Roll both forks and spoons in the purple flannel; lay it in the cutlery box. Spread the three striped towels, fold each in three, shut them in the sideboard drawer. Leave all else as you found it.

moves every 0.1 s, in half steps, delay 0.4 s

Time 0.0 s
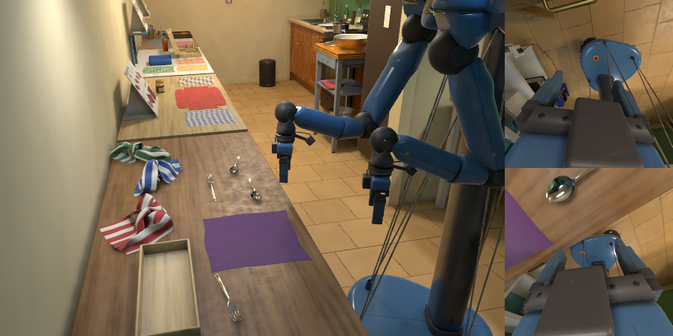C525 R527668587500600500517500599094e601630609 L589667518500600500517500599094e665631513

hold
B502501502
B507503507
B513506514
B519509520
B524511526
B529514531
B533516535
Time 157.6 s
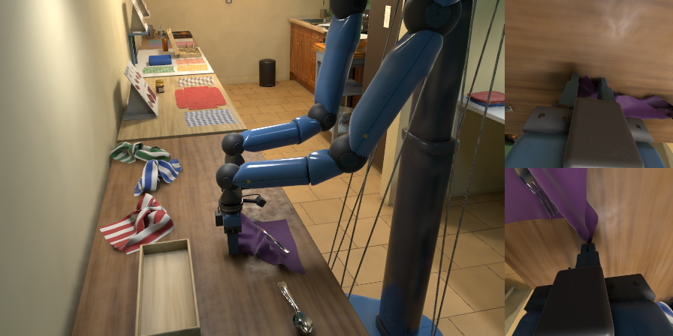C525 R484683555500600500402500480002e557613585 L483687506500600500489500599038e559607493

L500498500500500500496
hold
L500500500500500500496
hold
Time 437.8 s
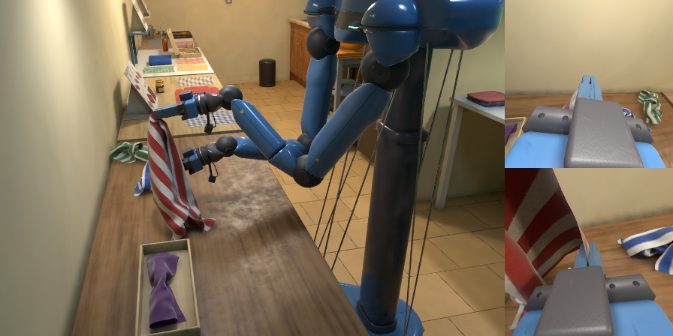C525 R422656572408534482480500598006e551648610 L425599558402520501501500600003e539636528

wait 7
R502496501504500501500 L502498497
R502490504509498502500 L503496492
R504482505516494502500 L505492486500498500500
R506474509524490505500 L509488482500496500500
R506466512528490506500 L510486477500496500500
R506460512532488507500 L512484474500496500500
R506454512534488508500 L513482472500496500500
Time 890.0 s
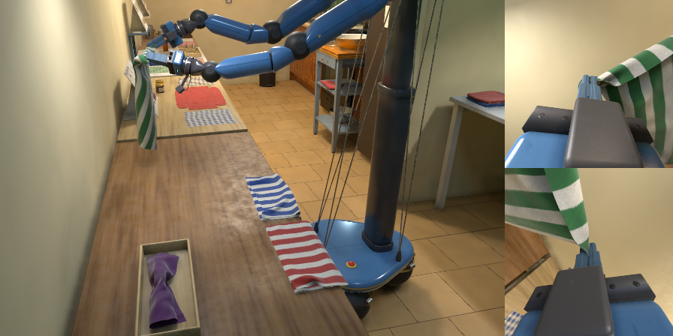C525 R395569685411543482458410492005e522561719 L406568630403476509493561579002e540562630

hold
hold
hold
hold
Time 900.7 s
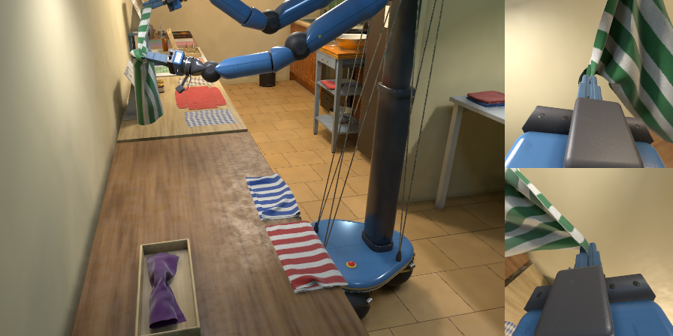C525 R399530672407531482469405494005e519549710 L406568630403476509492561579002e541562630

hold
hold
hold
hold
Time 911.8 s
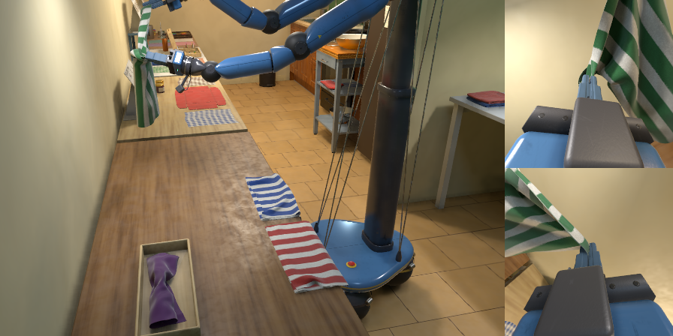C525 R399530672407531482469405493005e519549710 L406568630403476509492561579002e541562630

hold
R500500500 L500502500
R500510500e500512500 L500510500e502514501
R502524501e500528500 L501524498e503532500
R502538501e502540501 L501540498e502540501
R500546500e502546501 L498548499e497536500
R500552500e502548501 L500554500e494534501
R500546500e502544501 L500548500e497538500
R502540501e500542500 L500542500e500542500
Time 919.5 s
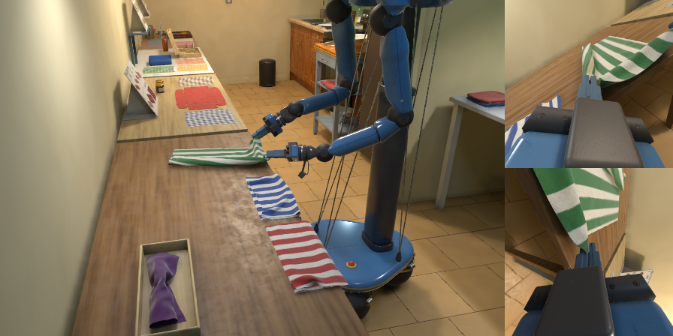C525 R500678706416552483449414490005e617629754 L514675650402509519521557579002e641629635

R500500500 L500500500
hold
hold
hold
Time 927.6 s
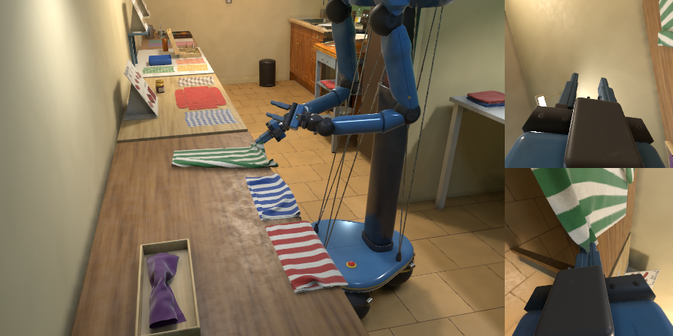C525 R503684706417553483448415490005e618629755 L514623654411475537458574447040e646628639

L496506572425522536500
L498518569421526538500
L498528563419526541500
L496536555419528541500
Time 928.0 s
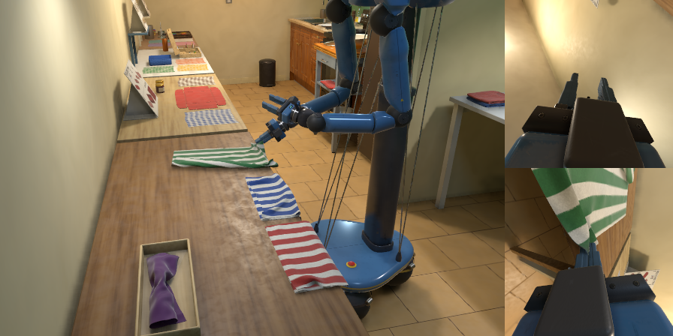C525 R503684706417553483448415490005e618629755 L513621670424480561435526428040e638630637

L493544542417528540500
L490550527417528540500
L488552513418530539500
L482552497419530534500
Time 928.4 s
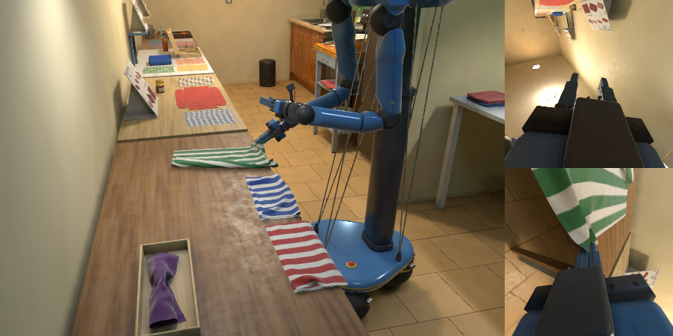C525 R503684706417553483448415490005e618629755 L512626683439499579425469442040e629632636

L478548483420530530500
L476540472422530527500
L474534461426528522500
L473524452430526517500
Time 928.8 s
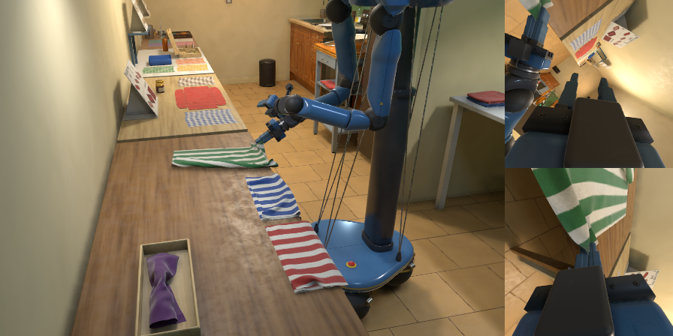C525 R503684706417553483448415490005e618629755 L510637688453534581435424494040e618633636

L472514444432524514500
L474504441437520510500
L478496443442518507500
L480488443446514505500
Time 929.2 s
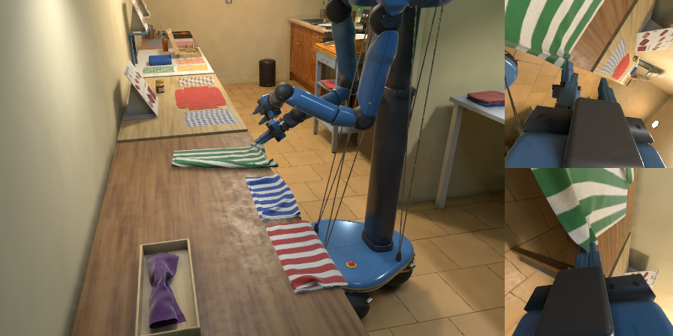C525 R503684706417553483448415490005e618629755 L504645681459568561456427552040e605632637

L485484446453512502500
L489480452458510499500
L491478456464506498500
L493478462470504497500
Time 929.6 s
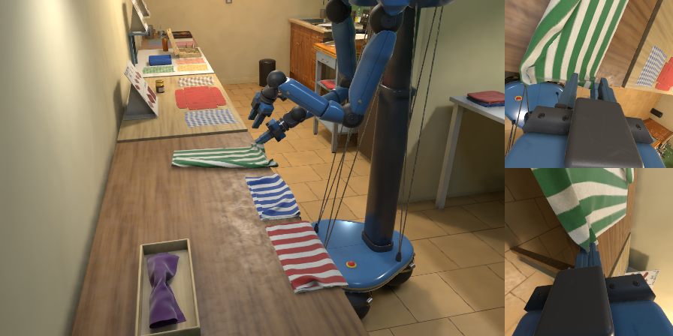C525 R503684706417553483448415490005e618629755 L498646668460586530472457586040e595630639

L497480470475504496500
L498482476480504497500
L499486482484502498500
L498490489491500498500
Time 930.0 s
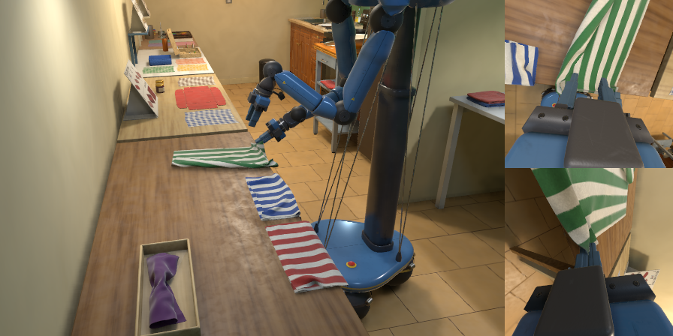C525 R503684706417553483448415490005e618629755 L496641657461592506478485596040e588628641

L501494496496500499500
L501498498
hold
hold
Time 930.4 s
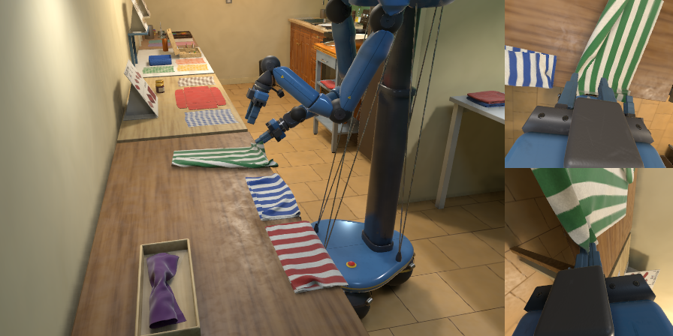C525 R503684706417553483448415490005e618629755 L495638652463593494480499598040e584626643

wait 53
L506502499497504500520
L512504497496508502500
L521508496492514504500
L529512494486522505500
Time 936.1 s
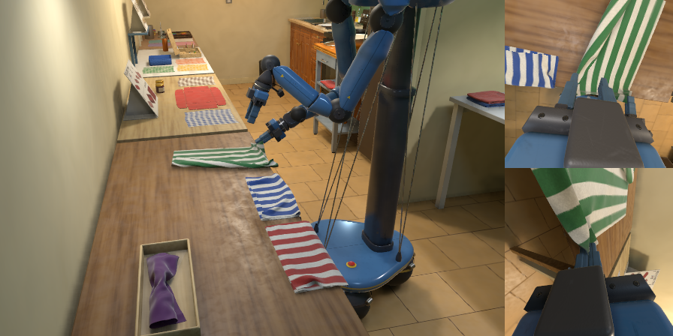C525 R503684706417553483448415490005e618629755 L495637652463593493481500598040e583626643

L538518493484528505500
L540520493482530507500
L540522493481530508500
L539522494481530508500
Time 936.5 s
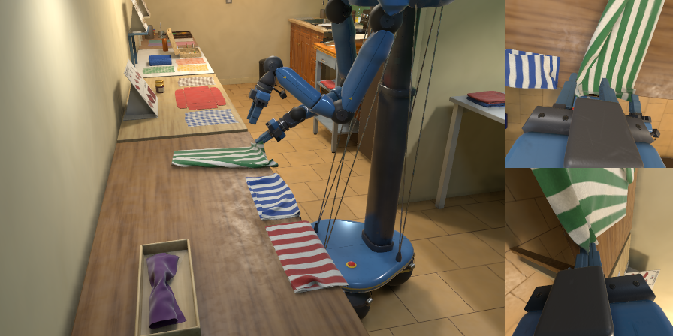C525 R503684706417553483448415490005e618629755 L499639651461591491489505599058e590628642

L536522495480532507500
L534522495480532507500
L534524495481532508500
L532526497482532507500
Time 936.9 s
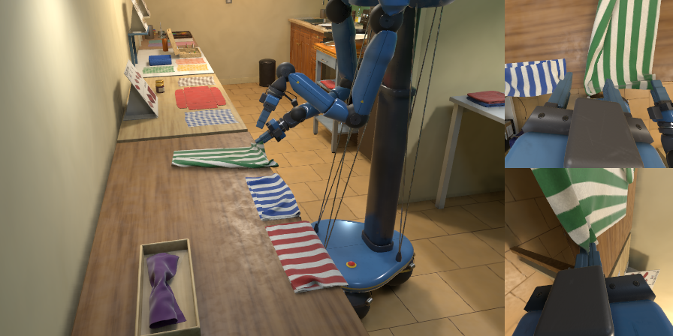C525 R503684706417553483448415490005e618629755 L508644650453588489512519598060e605632639

L530524497479530504500
L528526496476528502500
L528528496476528502500
L528528496476528502500
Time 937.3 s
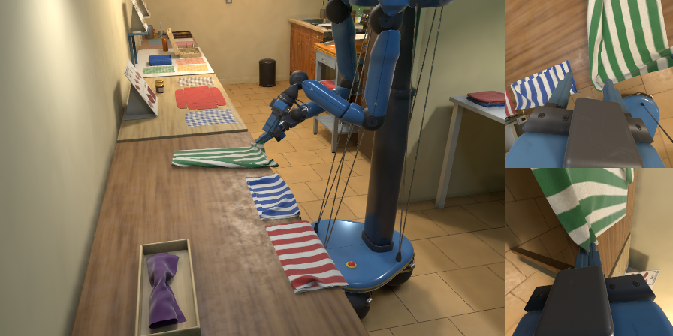C525 R503684706417553483448415490005e618629755 L514648649446583488531532589060e616633636

L526526495475528504500
L525528496475528504500
L524530498476528502500
L522530497474528501500
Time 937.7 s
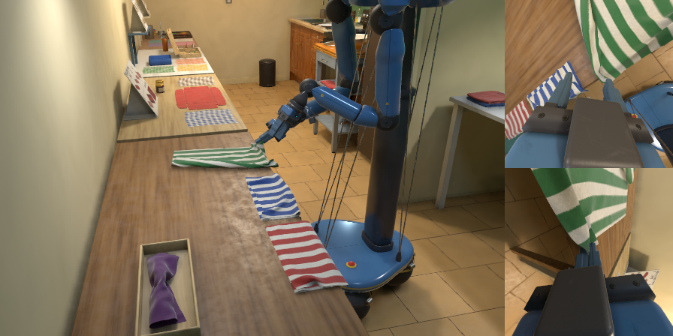C525 R503684706417553483448415490005e618629755 L521654648441580487549548573060e628632633

L521530498474528501500
L521530498476528502500
L517528498479524502500
L513524500483520502500
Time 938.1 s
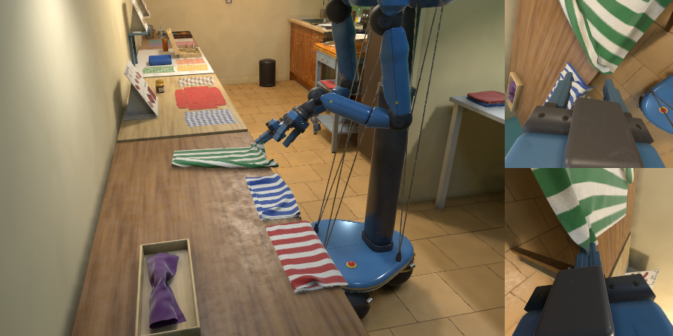C525 R503684706417553483448415490005e618629755 L527661647436576486561561550060e638630629

L510518500487516500500
L506510499492510501500
hold
hold
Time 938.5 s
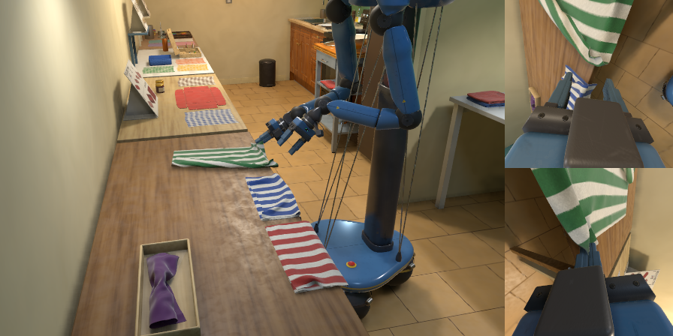C525 R503684706417553483448415490005e618629755 L531668647432572486569569522060e646627625

hold
hold
hold
hold
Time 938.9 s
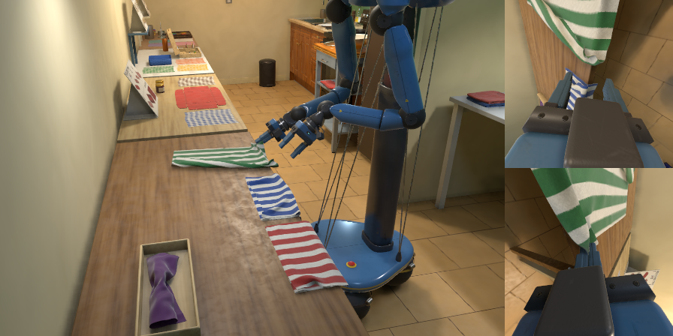C525 R503684706417553483448415490005e618629755 L532670646430570486569571514060e647627624

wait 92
L499498502498504496480
L496494502496508495500
L490490503494514491500
L488486503491518486500
L486482505487522480500
L485482504486526479500
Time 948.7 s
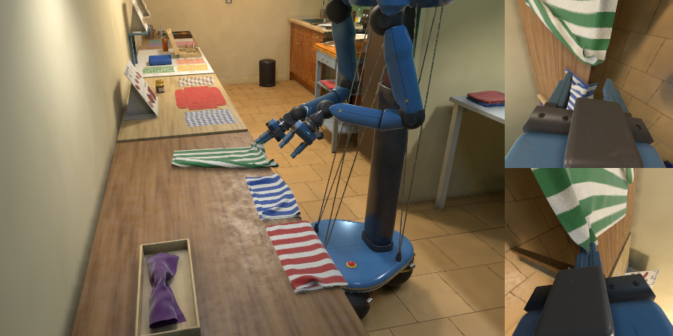C525 R503684706417553483448415490005e618629755 L532670647432572487571570512060e647627624

L483484502486528479500
L485486504486528479500
L485486504487528478500
L486488502487528478500
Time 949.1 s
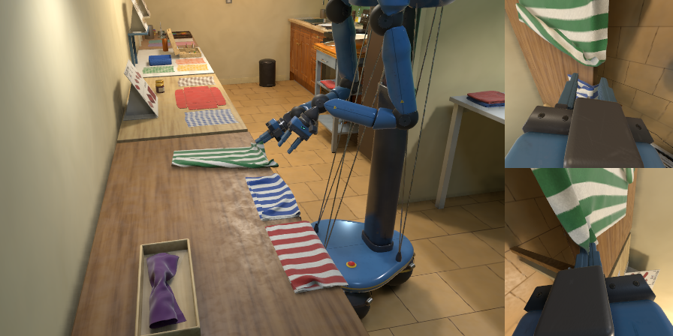C525 R503684706417553483448415490005e618629755 L529666647439579491579561495040e642629628

L486492502484526478500
L486496502486526479500
L486498502488530479500
L485500504492530481500
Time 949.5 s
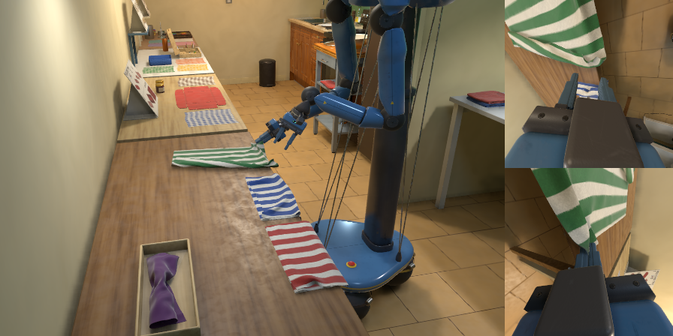C525 R503684706417553483448415490005e618629755 L526663648451587494584546471040e632631633

L486500505494530481500
L486502505496532482500
L486502502498534483500
L488502503498534483500
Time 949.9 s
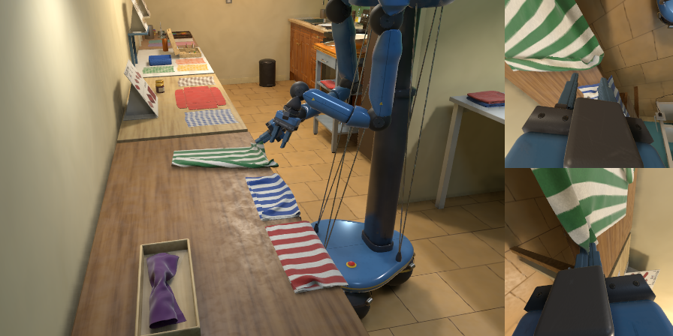C525 R503684706417553483448415490005e618629755 L523662649464593494581528448040e620633636

L486504505496532482500
L488504503496532482500
L488506503499532482500
L488508503499532482500
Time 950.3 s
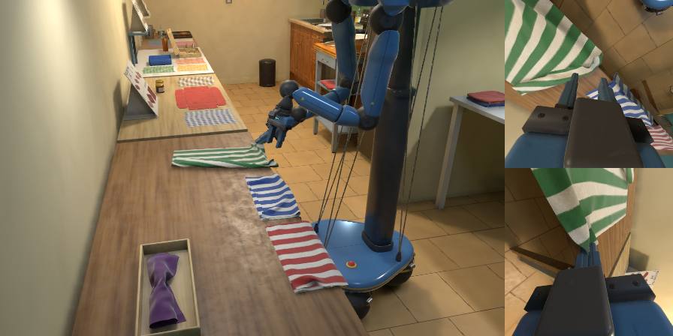C525 R503684706417553483448415490005e618629755 L520663649476597499568516429040e609632638

L489508502496530485500
L492508501497526488500
L496506502499518492500
L497502500499510494500
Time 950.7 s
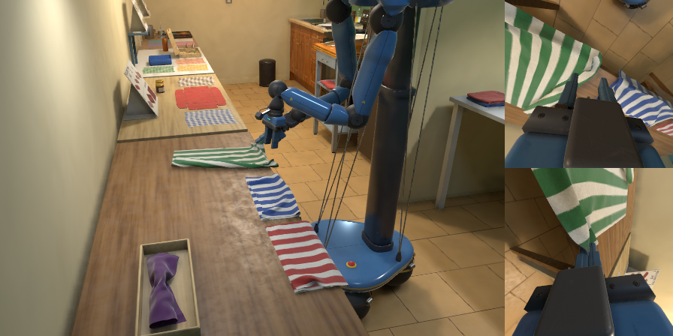C525 R503684706417553483448415490005e618629755 L517665650490600501549506413040e599631639

L497500500500504497500
hold
hold
hold
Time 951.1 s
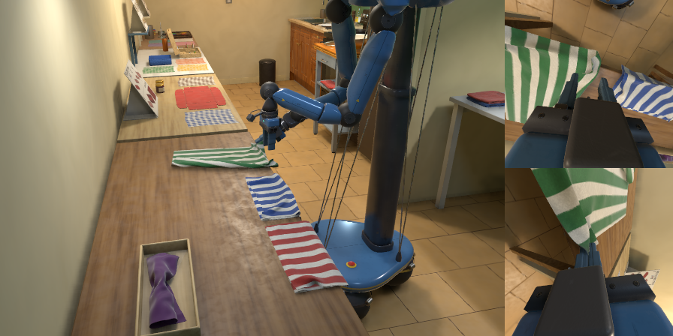C525 R503684706417553483448415490005e618629755 L515666651500600500533500406040e592629640

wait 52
L503500500499500504506
L506500499498500509500
L508502499495500516500
L511504498494500525500
L513506500493500532500
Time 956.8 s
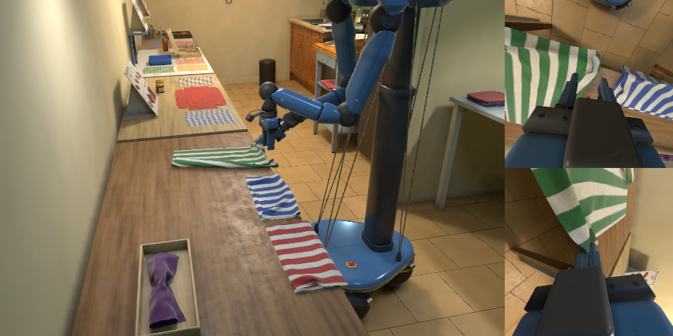C525 R503684706417553483448415490005e618629755 L515666651500600500533500406040e591629640

L511508498494500535500
L510512497492500537500
L508514496492500537500
L505514496492500537500
